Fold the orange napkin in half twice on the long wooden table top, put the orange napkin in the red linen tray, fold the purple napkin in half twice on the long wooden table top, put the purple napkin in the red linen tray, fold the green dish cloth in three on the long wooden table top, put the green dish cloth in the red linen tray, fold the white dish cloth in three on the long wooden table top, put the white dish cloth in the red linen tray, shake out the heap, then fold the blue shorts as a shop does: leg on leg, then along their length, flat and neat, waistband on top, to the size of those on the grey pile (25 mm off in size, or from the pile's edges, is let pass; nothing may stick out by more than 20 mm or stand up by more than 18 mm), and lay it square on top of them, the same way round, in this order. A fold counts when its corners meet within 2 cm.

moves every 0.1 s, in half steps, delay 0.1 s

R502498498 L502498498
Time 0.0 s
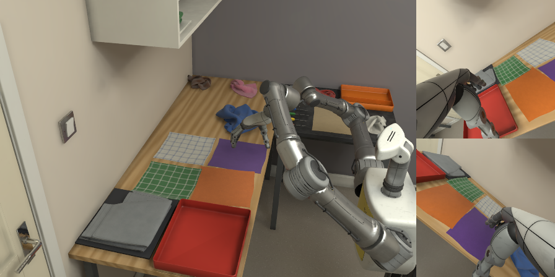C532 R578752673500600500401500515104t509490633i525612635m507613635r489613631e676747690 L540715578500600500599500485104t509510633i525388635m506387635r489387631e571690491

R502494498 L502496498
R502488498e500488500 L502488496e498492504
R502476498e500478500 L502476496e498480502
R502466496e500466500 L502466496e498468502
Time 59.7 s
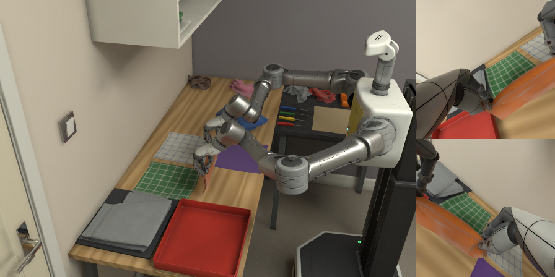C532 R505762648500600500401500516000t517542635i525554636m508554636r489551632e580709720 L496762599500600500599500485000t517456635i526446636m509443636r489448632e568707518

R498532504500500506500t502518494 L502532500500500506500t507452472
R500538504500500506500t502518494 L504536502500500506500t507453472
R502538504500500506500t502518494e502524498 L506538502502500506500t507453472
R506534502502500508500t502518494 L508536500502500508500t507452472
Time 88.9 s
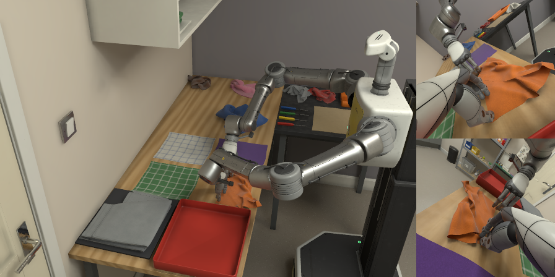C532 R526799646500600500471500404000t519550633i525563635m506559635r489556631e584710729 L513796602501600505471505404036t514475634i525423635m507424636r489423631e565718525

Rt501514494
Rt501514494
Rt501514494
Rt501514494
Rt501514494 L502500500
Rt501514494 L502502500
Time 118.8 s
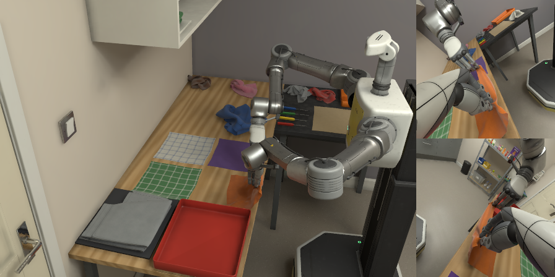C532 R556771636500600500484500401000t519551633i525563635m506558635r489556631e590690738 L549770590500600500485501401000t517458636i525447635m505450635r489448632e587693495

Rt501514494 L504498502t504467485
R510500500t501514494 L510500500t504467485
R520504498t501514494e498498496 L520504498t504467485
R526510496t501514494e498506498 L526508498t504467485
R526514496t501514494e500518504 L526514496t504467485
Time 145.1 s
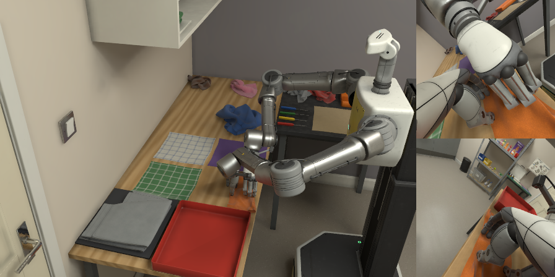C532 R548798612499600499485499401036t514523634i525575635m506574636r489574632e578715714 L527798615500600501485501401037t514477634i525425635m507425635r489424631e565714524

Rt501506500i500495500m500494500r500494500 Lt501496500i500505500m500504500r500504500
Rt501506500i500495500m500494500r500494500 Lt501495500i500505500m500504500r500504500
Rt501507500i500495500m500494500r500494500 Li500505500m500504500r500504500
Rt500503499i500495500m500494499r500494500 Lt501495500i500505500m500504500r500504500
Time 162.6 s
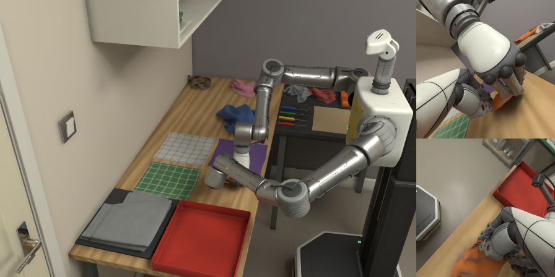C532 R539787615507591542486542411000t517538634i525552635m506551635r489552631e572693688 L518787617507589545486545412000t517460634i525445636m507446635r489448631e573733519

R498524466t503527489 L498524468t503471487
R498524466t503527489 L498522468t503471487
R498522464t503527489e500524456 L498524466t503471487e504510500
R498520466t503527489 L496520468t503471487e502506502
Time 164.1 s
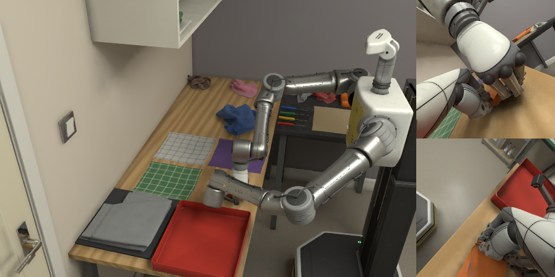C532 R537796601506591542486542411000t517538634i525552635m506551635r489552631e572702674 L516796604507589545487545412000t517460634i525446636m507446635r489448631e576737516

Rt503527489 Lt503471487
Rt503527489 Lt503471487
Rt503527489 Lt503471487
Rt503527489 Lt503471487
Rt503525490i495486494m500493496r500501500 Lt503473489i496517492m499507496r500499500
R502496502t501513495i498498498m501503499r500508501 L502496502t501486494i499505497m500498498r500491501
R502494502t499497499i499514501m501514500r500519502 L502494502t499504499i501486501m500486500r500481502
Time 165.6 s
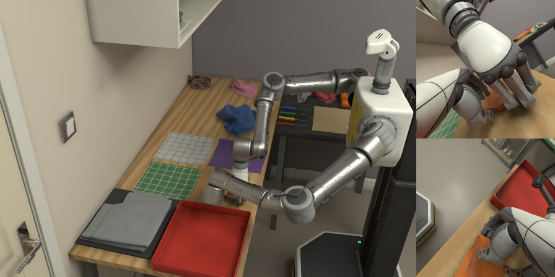C532 R537794601506591542486542411033t515526634i525575635m506575635r488575632e572701674 L516794605507589545487545412033t515474634i524425635m507425635r489425632e576736516

L502498502
hold
R504494502498500500500t500498499i500503500m500503500r500503500 L502496502t499503500i500496500m500496500r500496500
R504484502494500500500t499495499i500505500m500505500r500506500 L502488500496500500500t499505500i500495500m500495500r500495500
R504470504488500502500t499495500 L502480500492500500500
R506458510484500504500 L502472500488500502500
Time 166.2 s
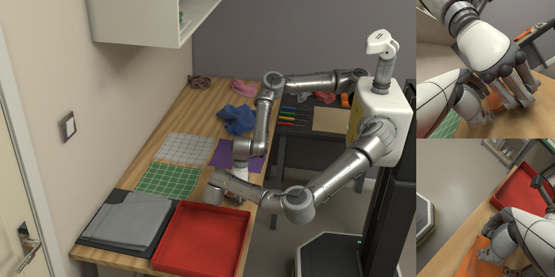C532 R537792601506592539486540409039t514523634i525579635m506579635r488579632e572699678 L516793604507590543487544411041t514477634i525421635m507421635r489420632e576734515

R508454514480500504500 L500466498484500502500
R506458518478500502500e502486556 L498464496482500504500e482452500
R504466522480500502500 L496466496480500504500e482450502
R504470530482500502500 L494470494480500502500
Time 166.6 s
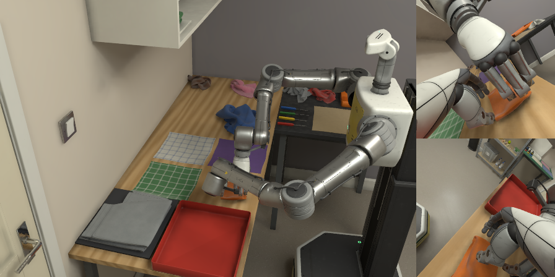C532 R538783603504597526485526405043t514521634i525580635m506580635r488581632e572694690 L515787603505595532486533407043t514479634i525420635m507420635r489420632e573724514

R504474538484500502500 L492472494480500502500
R502476548484500500500 L490474494480500504500
R500480556484500500500 L486478494480500504500
R498482566486500502500 L482480494480500502500
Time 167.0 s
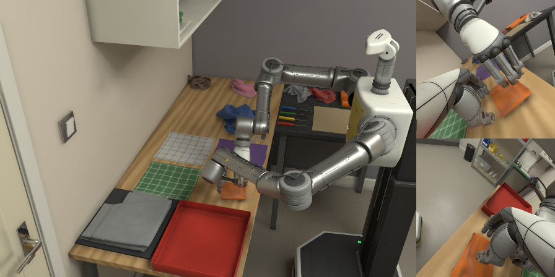C532 R538778611502599514485514402043t514521634i525580635m506580635r488581632e575694706 L513781601503598518485518403043t514479634i525420635m507420635r489420632e571716516

R500486570486500502500e522508576 L480482494480500502500
R498490570486500502500e524506570 L480486492482500504500
R500494562488500500500 L484488494486500504500
R500496550492500500500 L486492494488500502500
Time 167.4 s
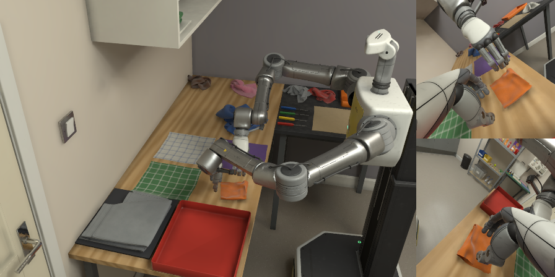C532 R537776625500600503485503401043t514521634i525580635m506580635r488581632e581695722 L508779599501600505485505401043t514479634i525420635m507420635r489420632e568712519

R500498536494500500500 L490494496492500502500
R500500518
hold
hold
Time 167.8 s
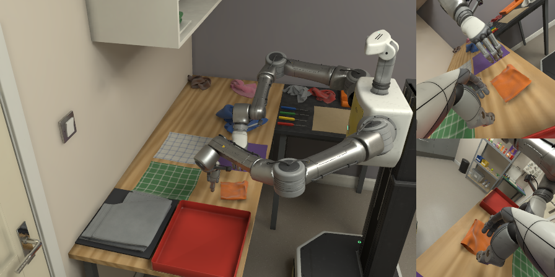C532 R536776631500600499485499401043t514521634i525580635m506580635r488581632e583696727 L506778598500600500485500401043t514479634i525420635m507420635r489420632e567711521

hold
hold
R494498508496500500500
R482498514490502502500
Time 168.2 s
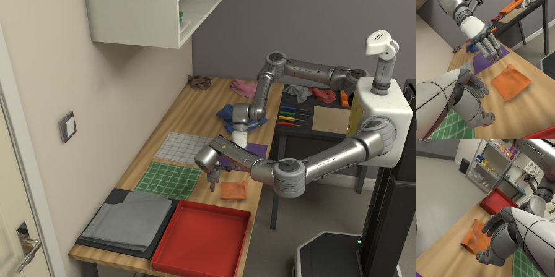C532 R536776631500600499485499401043t514521634i525580635m506580635r488581632e583697727 L506778598500600500485500401043t514479634i525420635m507420635r489420632e567711521

R468500522484502502500
R458502526478502504500
R452506530474502504500
R448506530474504506500
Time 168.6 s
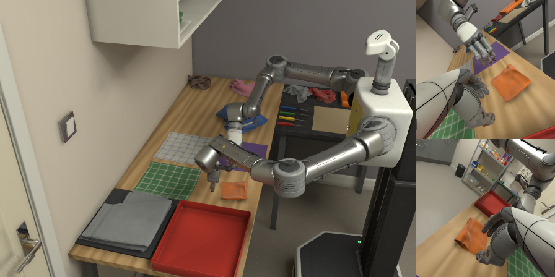C532 R528776635498599486484486402043t514521634i525580635m506580635r488581632e586707732 L506778598500600501485501401043t514479634i525420635m507420635r489420632e567711521

R450506524472504506500e512572506
R452508520472502506500e510574496
R454510516472502506500
R456514512472502506500
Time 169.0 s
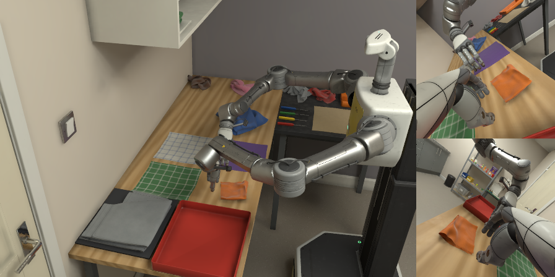C532 R517777639494594467483466407043t514521634i525580635m506580635r488581632e589721733 L506778598500600500485500401043t514479634i525420635m507420635r489420632e567711521

R456516508472504506500
R458518506472504506500
R460520502472502506500
R462524498472502506500
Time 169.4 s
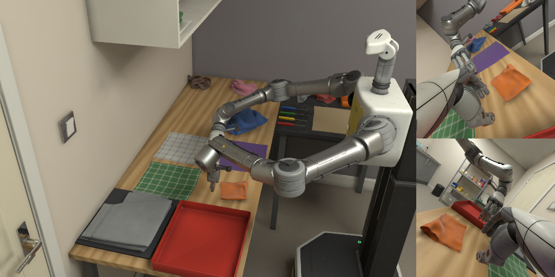C532 R507781640489585448483447417043t514521634i525580635m506580635r488581632e590737725 L506778598500600500485500401043t514479634i525420635m507420635r489420632e567711521

R468526494474504506500
R474524492478504504500
R480516492482502504500
R488512494488502504500
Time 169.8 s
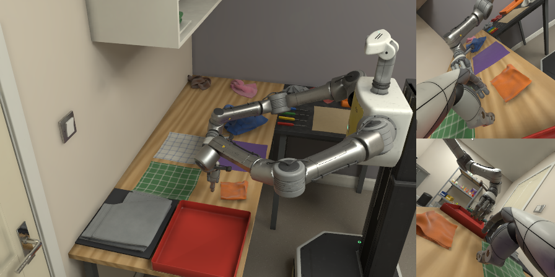C532 R500786638485574434484432428043t514521634i525580635m506580635r488581632e589746713 L506778598500600500485500401043t514479634i525420635m507420635r489420632e567711521

R496506496494502502500
hold
hold
hold
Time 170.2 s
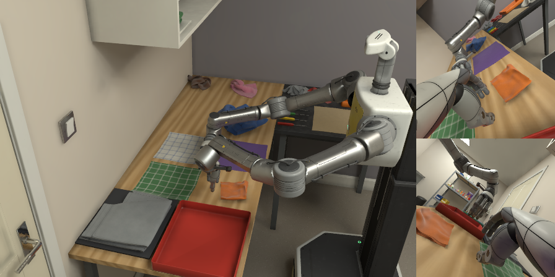C532 R498787637484570431484429431043t514521634i525580635m506580635r488581632e588747711 L506778598500600500485500401043t514479634i525420635m507420635r489420632e567711521

hold
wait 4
R504496500
Re500512480
Re506526472
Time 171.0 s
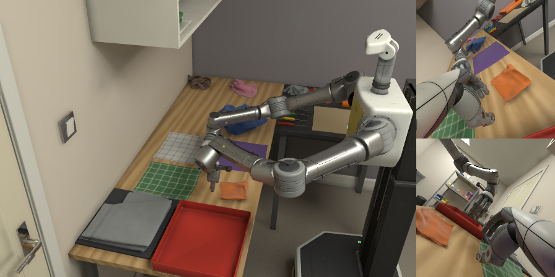C532 R498787637484571431484429431043t514521634i525580635m506580635r488581632e589748710 L506778598500600500485501401043t514479634i525420635m507420635r489420632e567711521

Re508532468
Re506530466
R504494504500502500500e508524476 L504498502t500499500m500499500r500501500
R510488512504504498500e514518506 L510498502t500494499i500503500m500501500
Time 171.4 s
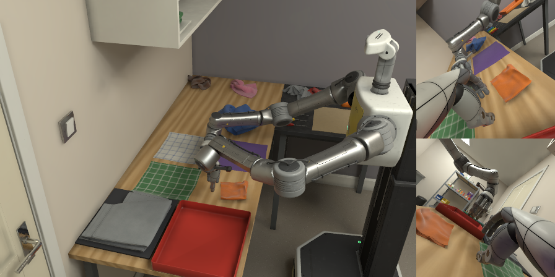C532 R498787638484571431484429431043t514521634i525580635m506580635r488581632e592755706 L506778598500600501485501401043t514479634i525420635m507420635r489420632e567711521

R518480520510508496500 L516498504t500499500i501500500m500500501
R524472530514512496500 L524498504500498500500t500497500i500501500m500501500
R530466538516516494500 L530500506500496500500t501489498i500506499m500503499
R534464542518516492500 L530502504500496500500t500499500i500501500m500501500
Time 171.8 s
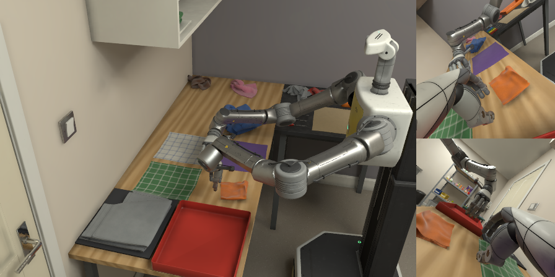C532 R502782644482578440475437426043t514521634i525580635m506580635r488581632e599758718 L510778598500600501487501401036t515473633i525422635m507421635r489420632e568710518

R536464544518518492500 L530504504t499504501
R534466546518518492500 L530506504502496500500
R534468546520518492500 L528508504e506496490
R536470546520518492500 L528508504502496500500t500501500e504500494
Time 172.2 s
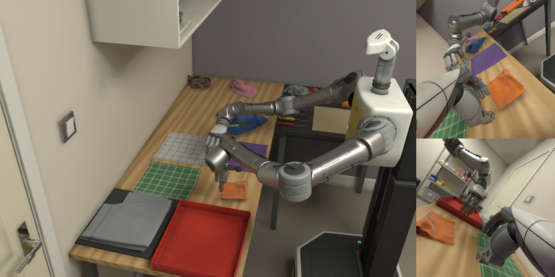C532 R509776654479587455461450422043t514521634i525580635m506580635r488581632e606754734 L516780599500600501489501401039t514477634i525422635m507421635r489420632e571710514

R536476546520518490500 L526508506502496498500e504504494
R536482546520518490500 L526510506
R534486548518520490500 L524512504500496500500
R534488550512524490500 L520512504
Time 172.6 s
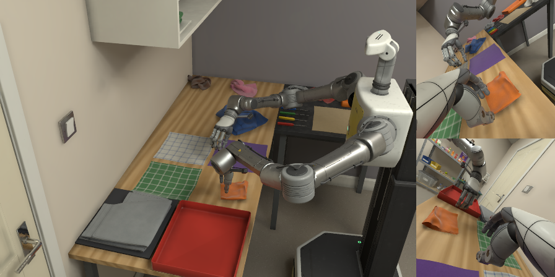C532 R516772664480594471447465423043t514521634i525580635m506580635r488581632e611749745 L521782600501600502492502400040t514477634i525422635m507421635r489420632e572710511

R536492550510526488500 L522514504502496500500
R536494550508528488500 L520512504502496500500
R534494548508528488500 L518512504
R534494550508528490500 L514514504500498500500
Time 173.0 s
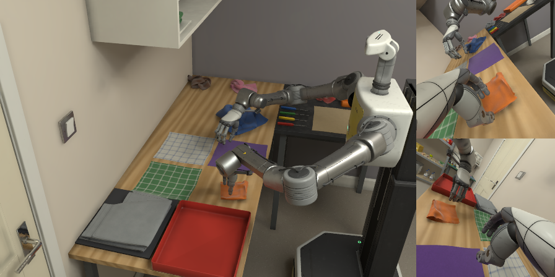C532 R524771675483597480430474434043t514521634i525580635m506580635r488581632e619749752 L525786601501600502494502400040t514477634i525422635m507421635r489420632e573711510

R534494552508530488500 L514518506500498500500
R534494552508530488500 L516520504
R534496552508528488500 L514522504
R536496552508528488500 L512522504
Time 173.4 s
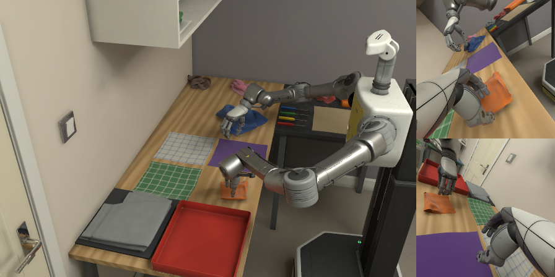C532 R531770687488599488415484450043t514521634i525580635m506580635r488581632e626748757 L527790602501600502495502400040t514477634i525422635m507421635r489420632e574713510

R536496552508528488500 L508524504
R534496552508528488500 L506524502
R534498552508528488500 L504524500
R532498548508526490500 L502520500
